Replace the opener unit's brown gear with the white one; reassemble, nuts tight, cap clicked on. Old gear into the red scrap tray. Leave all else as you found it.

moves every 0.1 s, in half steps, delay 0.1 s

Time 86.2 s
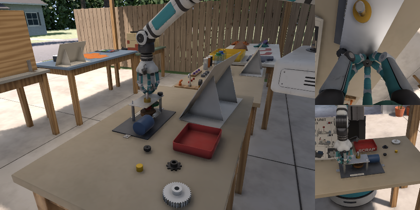C522 R481585502500600500432500573021t500481646i517495647m510515646r489515646l483493646e552471449

R503496501500394500500
R503496501500394500500
R503496501500394500500
R503496501500394500500
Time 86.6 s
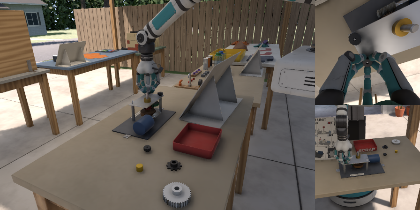C522 R481585502500600500400500504021t500481646i517495647m511515646r489515646l483494646e552471449

R503496501500392500500
R503496501500394500500
R503496501501394502500
R503496501501394502500
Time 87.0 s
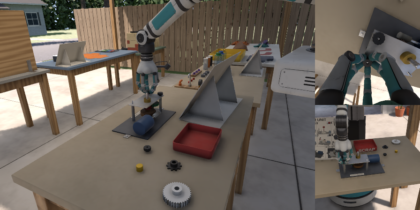C522 R481585502500600500426500433021t500482646i518495647m511515646r489515646l483494646e552471449

R503496501500394500500i480503489m490484490r511486490l517508489
R503496501500394500500
R503496501500394500500
R503496501501394502500t500511495i484503491m492487492r509488492l514506492
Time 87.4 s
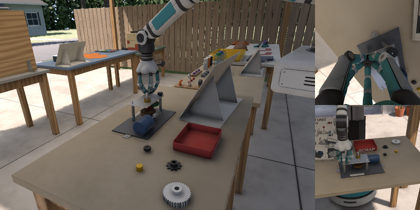C522 R481585502500600500495500400021t500482646i517494647m511515647r490516646l483494646e552471449

R503496501501394502500t500504498i494501497m497495497r503495497l506502497
R503496501500394500500t500499500i501500500m499500500r499500500l500499500
R503496501500420500500m500501500l499500500
R503498501500462500500t500499500r500501500l499500500
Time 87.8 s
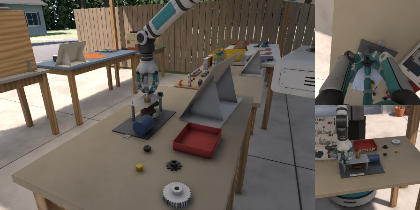C522 R481585502500600500561500421025t500480647i519494648m511516647r488517647l481493647e552471449

Ri500499499m501500499
Rt500497499i502498499m502501499r499502499l498500499
Rt500495499i506497499m504504499r498504499l495499499
R504498499500506500500t500496500i505498500r497503500
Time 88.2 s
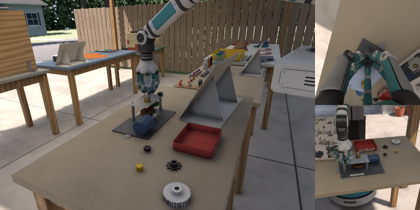C522 R481585502500600500564500424029t500477646i521493646m513518646r487519646l479493646e552471449

R504498499500540500500i503499500m502503500r498502500
R502498499500580500500m500501500
R502498499500600500500
R503498501501604502500
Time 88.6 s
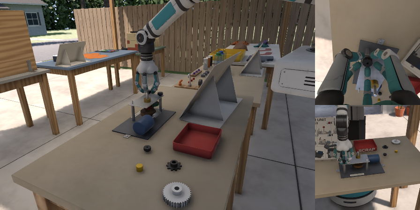C522 R481585502501600500522500402034t500475646i524492646m515521646r485520646l476492646e552472449

R503496501501606502500
R504496499498606501500
R504498499498606501500
R503498501500606500500
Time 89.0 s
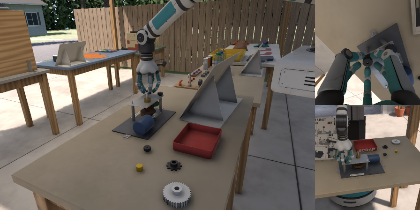C522 R481585502500600500447500415034t500475646i524492646m515521646r485520646l476492646e552471449

R503498501500606500500
R504498499500606500500
R504498499500606500500
R502498499500606500500
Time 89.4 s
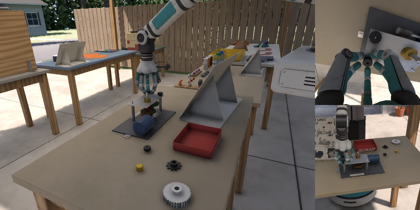C522 R481585502500600500403500477034t500475646i524492646m515521646r485520646l476492646e552471449

R502498499498606501500
R503498501498606501500
R504498502500606500500
R503498501500606500500
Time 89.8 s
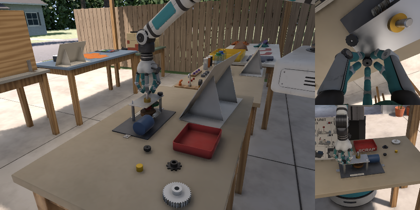C522 R481585502500600500415500552034t500475646i524492646m515521646r485520646l476492646e552471449

R502498499500606500500
R503498501500606500500
R503498501500606500500
R503496501501606502500
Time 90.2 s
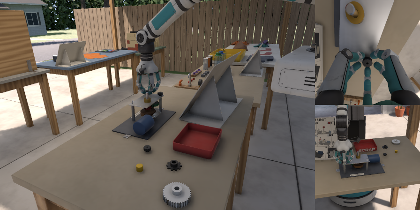C522 R481585502500600500476500597034t500475646i524492646m515521646r485520646l476492646e552472449

R504496499501606502500
R504498499500606500500
R503500501498606501500
R503498501500606500500
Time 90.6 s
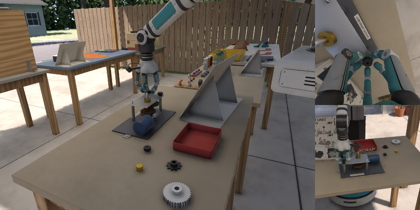C522 R481585502500600500552500586034t500475646i524492646m515521646r485520646l476492646e552471449

R503496501500606500500
R502496499500604500500
R503498501501604502500
R503498501501606502500t500503500i498501500m499498500r501498500l501501500
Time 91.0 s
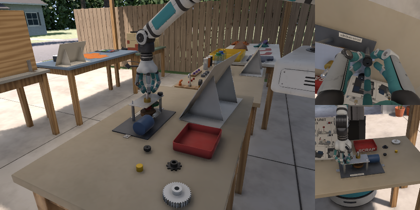C522 R481585502500600500597500525034t500475646i524492646m515521646r485520646l476492646e552471449

R504498499500606500500t500505500i496502500m498496500r502497500l503501500
R504498499500600500500i496502500r502497500
R503498501500562500500t500505500i495501500m497496500r503496500l504501500
R503498501500524500500t500505500i495501500m497497500l504501500
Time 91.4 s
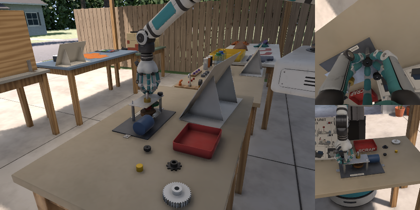C522 R481585502500600500592500461026t500480647i520494647m513517646r487518646l479493646e552471449

Rt500501500i495501500m497497500r503496500
Rt500499500i499500500m500501500r499500500l504501501
R504498499500492500500t500502499i498501499m499499499r501499499l499500500
R502498499500456500500t500508497i492503496m495494496r505493496l506502497
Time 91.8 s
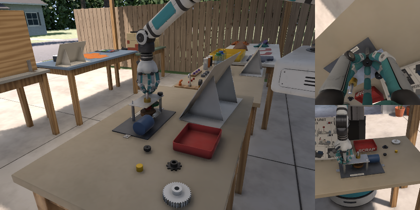C522 R481585502500600500592500461025t500480647i519494647m512516647r487517647l481493647e552471449

R502500499500416500500t500513494i485505491m491488492r509488492l512505492
R504498499500398500500t500515492i480506488m489484489r512484489l517506489
R504498499500394500500i481505489m490484490l516506490
R504498499498394501500
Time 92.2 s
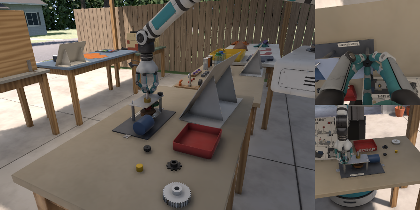C522 R481585502500600501596500527021t500482647i517495646m510515646r488515646l482493645e552471449

R504496499498394501500i482504490m491485491
R504498499500394500500l515507492
R504498499500394500500
R504498499500394500500
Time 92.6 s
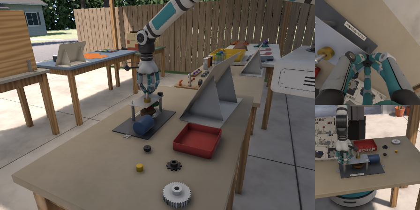C522 R481585502500600500549500587021t500482647i517495646m510515646r489516646l483494646e552471449

R503498501500394500500
R503498501500394500500
R503498501500394500500
R503498501500394500500i481503490m491484491l515508491
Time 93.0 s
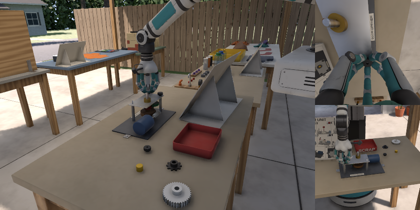C522 R481585502500600500474500597021t500482647i517495646m510515646r489516646l482494646e552471449

R503498501500394500500
R503498501500394500500
R503498501500394500500
R503498501500394500500
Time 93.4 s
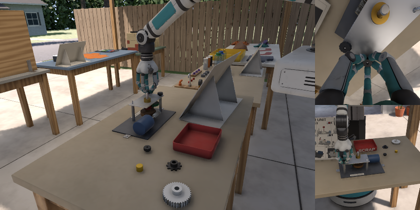C522 R481585502500600500414500550021t500482647i517494647m511515646r489516646l482494646e552471449

R503498501500394500500
R503498501500394500500
R503498501500394500500
R503498501501394502500
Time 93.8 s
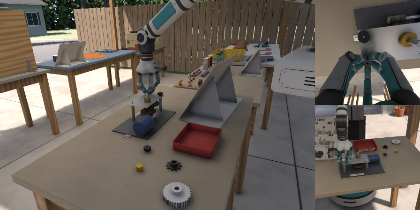C522 R481585502500600500403500475021t500482647i517494647m511515646r489516646l482494646e552471449

R503498501501394502500
R503498501500394500500i482505490m491484490r510485491
R501498502500394500500
R502498499500394500500
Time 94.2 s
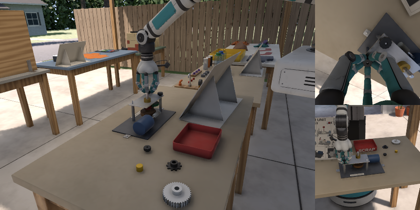C522 R481585502500600500449500414021t500482647i517494647m511515646r489516646l482494646e552471449

R502498499501394502500
R502500499501394502500
R502498499500394500500t500508496i489503494m495491495r506492495l509504495
R502498499500392500500t500501500i499500500m499499500r501499500l501500500
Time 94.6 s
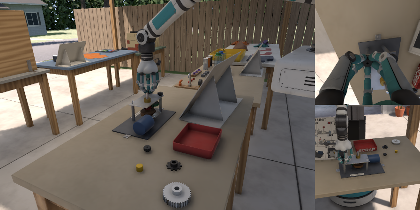C522 R481585502500600500524500403021t500482647i517494647m511515646r489516646l482494646e552471449

R502500499500402500500t500499500i501500500m500501500r500501500l499500500
R503500501500442500500r499501500l499500500
R503500501500480500500t500499499i500500499m501500499l499500499
Ri500499500m501500500r499501500l499500500
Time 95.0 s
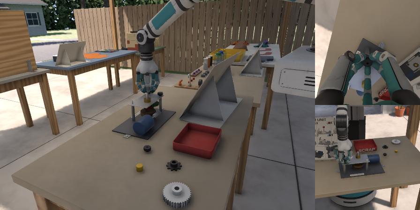C522 R481585502501600500564500424025t500480647i520494647m512517647r488517647l481493646e552472449

Rt500496500i504498500m503503500r497503500l495499500
Rt500495500i505497500m504504500r497504500l494499501
R504498499501514502500m503504500r498503500
R504498499501552502500i502499500m501502500r499501500l499500501
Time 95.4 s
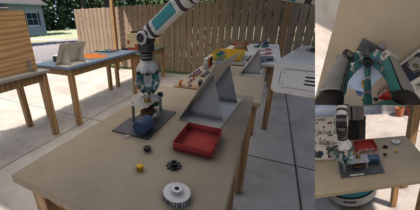C522 R481585502500600500562500421034t500476647i523492647m515520647r485520647l476492647e552471449

R503496501500588500500l501500500
R503498501498602501500l501500500
R503498501500606500500
R503498501500606500500
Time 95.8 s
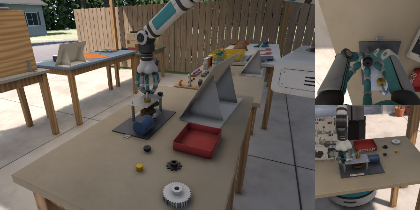C522 R481585502500600500496500400035t500475647i524492647m515521647r485520647l476492647e552471449

R503498498500606500500
R504498499500606500500
R503498501500606500500
R503498501500606500500
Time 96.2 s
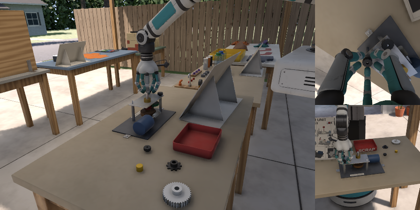C522 R481585502500600500427500432035t500475647i524492647m515521647r485520647l476492647e552471449

R503498501500606500500
R503496501500606500500
R503498501500606500500
R503498501501606502500
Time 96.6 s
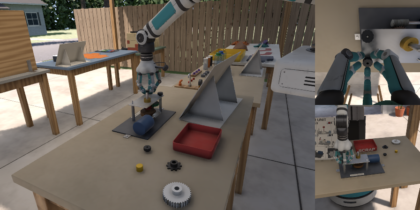C522 R481585502501600500400501503035t500475647i524492647m515521647r485520647l476492647e552471449

R502498499501606502500
R502496499498606501500
R504498499498606501500
R504498502500606500500
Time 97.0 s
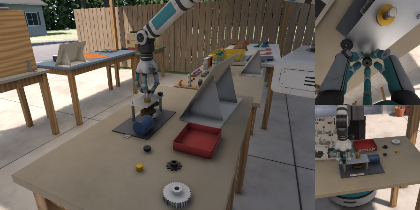C522 R481585502500600500431500572035t500475647i524492647m515521647r485520647l476492647e552471449

R503498501500604500500
R502498499500604500500
R503498501500606500500
R503498501501606502500
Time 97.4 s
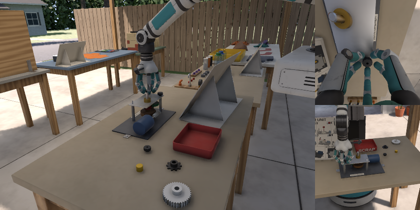C522 R481585502500600500501500600035t500475647i524492647m515521647r485520647l476492647e552472449

R504498499501606502500
R504496499500606500500
R503498501500606500500
R503498501500606500500
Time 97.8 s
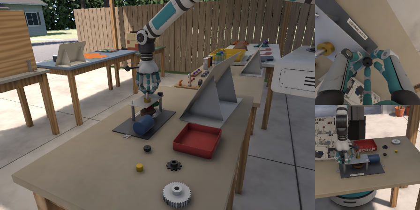C522 R481585502500600500571500570035t500475647i524492647m515521647r485520647l476492647e552471449

R503498501500606500500
R503498501501606502500i499501500l501500500
R503498501501606502500t500504500i496502500m498497500r503497500l504501500
R502496499500606500500t500505500i495502500m497496500r503496500l505502500
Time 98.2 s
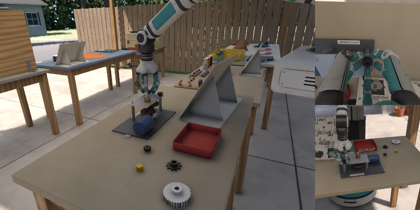C522 R481585502500600500600500500034t500476647i523492647m515520647r485520647l477492647e552471449

R503498498500590500500t500505500i494502500m497496500r503496500l505502500
R504498499500550500500t500505500i494502500m497495500r503495500l506502500
Rt500505500i497501500m497495500r503495500l506502500
R503498501t500500499i499501499m497495500r500499500l501500500
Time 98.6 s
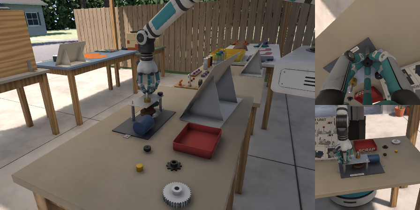C522 R481585502500600500591500459024t500481647i519493648m512516648r488516648l481494648e552471449

Rt500505497i492503495m496495496r504494496l508502495
R503500501500484500500t500510494i485506491m492489491r508488491l514504491
R503498501500444500500t500514493i479507488m489485488r512484488l520506488
R503496501501410502500i480507489r511485489
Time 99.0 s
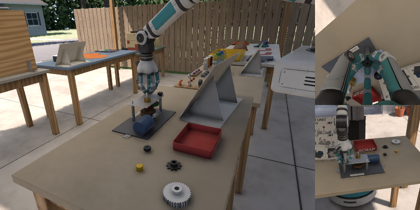C522 R481585502501600500597499476021t500482646i518494647m510515646r489515646l483493647e552472449

R503496501499396503500i481506489l518508489
R503496501500394500500
R503496501500394500500m491484490
R503496501500394500500
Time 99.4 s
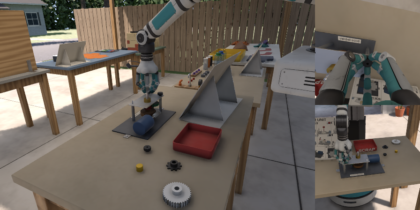C522 R481585502500600500586500550021t500482646i517494647m510516646r489515646l483494647e552471449

R503496501500394500500
R503496501500394500500
R503496501500394500500
R503496501500394500500
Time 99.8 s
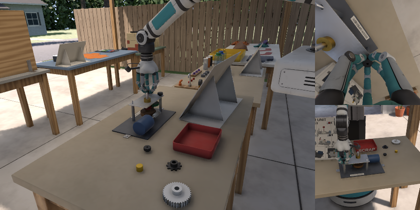C522 R481585502500600500526500597021t500482646i517494647m510515646r489515646l483494647e552471449

R503496501500394500500
R503496501500394500500m492484490l518509488
R503496501500394500500
R503496501500394500500
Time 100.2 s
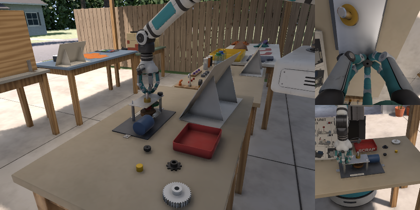C522 R481585502500600500451500587021t500482646i517494647m511515646r489515646l483494647e552471449

R503498501500394500500
R503498501500394500500
R503496501500394500500
R503496501500394500500
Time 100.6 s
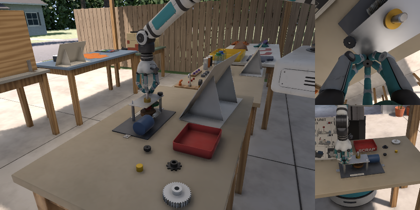C522 R481585502500600500404500527021t500482646i517494647m511515646r489515646l483494646e552471449

R503498501500394500500
R503498501500394500500
R503498501500394500500
R502498499500392500500
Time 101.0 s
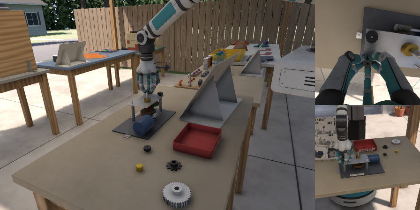C522 R481585502500600500412500452021t500482646i517494647m511515646r489515646l483495646e552471449

R502498499500392500500
R502498499500394500500
R503498501500394500500
R503498501499394503500
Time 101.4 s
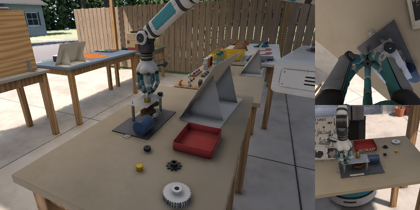C522 R481585502501600500472500404021t500482646i517493647m511515646r490515646l483495646e552472449

R503498501498394501500
R504498499500394500500r509484490l518508490
R504498499500394500500
R503496501501414502500
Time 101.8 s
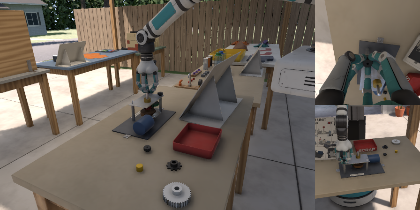C522 R481585502500600500548500412021t500482646i517493647m511515646r490516646l483495647e552471449

R503492501501454502500
R504488499
hold
Ri482508490m490485490l518507489
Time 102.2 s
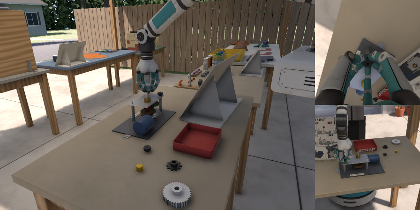C522 R481584502500600501565501424021t500482646i517493647m511515646r490516646l483495647e552470449

hold
hold
R503484501
R504470502500504500500
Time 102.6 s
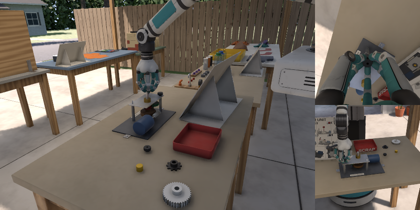C522 R481583502500600500564500424021t500482646i518494647m511515646r489515646l483494647e552470449

R511468512500524500500
R521480524500546500500
R534498542500566500500
R541512557498582501500
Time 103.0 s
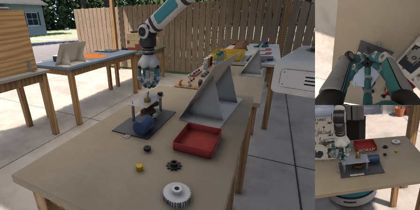C522 R484579507500600501539501408021t500482646i518494647m511515646r489515646l483494647e555468450

R547528565498594501500
R548542564500600500500
R542560554500604500500
R532572539500604500500
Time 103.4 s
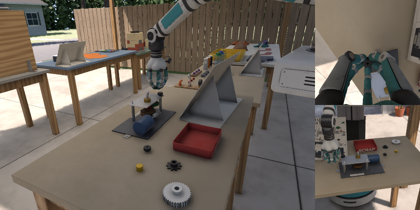C522 R494588520500600500468500405021t500482646i518494647m511515646r489515646l483494647e558475458

R520574523500598500500
R512566514502592499500
R506556505502580499500i481507489r509484490l518508488
R504546502501564502500
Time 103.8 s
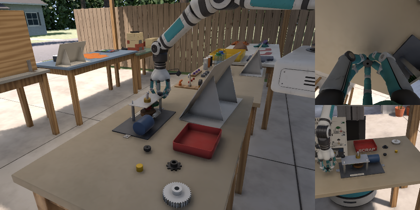C522 R496603524501600500416500446021t500482646i518494647m511515646r489515646l483495647e557487461

R503532501501538502500
R502522499t500509495i485505492m493488493r506487493l514506492
Rt500503499i495502498m497496498r502496498l505502498
R502502499t500499500i501500500m500501500r500501500l500500501
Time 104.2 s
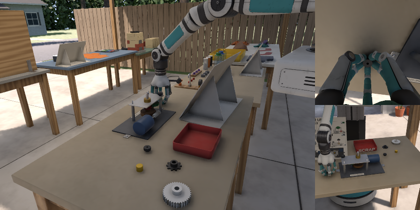C522 R496609524500600500408500461022t500482646i518494647m511515646r489516647l482494647e557491462

Rl499500500
Rt500499499m501500499r500500499
Ri501500500m501500500r500500499l499500499
Rt500497500i503499500m502502500r498502500l498499500
Rt500494500i507498499m504504500r496504500l494498499
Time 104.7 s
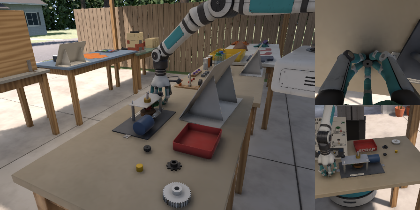C522 R496609524500600500408500461026t500479646i520493647m513517647r488518646l480494647e557492462

Ri505498499m503504500r496504500
Rt500497500i503499499m502502500r498502500
Rm500501500l499500500
hold
hold
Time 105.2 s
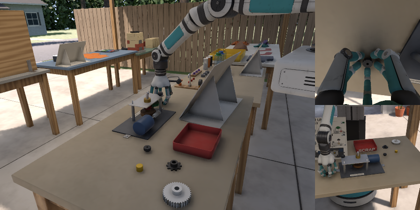C522 R496609524500600500408500461036t500474646i525492646m515521646r485521646l476492646e557492462

R503482501500514500500l499500500
R502464499500528500500l499500500
R503438498500538500500
R504420492500544500500
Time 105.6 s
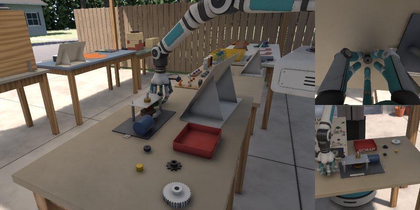C522 R496602524500600500403500477035t500474646i525492646m515521646r485521646l475492646e557486461

R501404480500548500500
R501402463498552501500
R501416441498556501500
R501438424499558498500
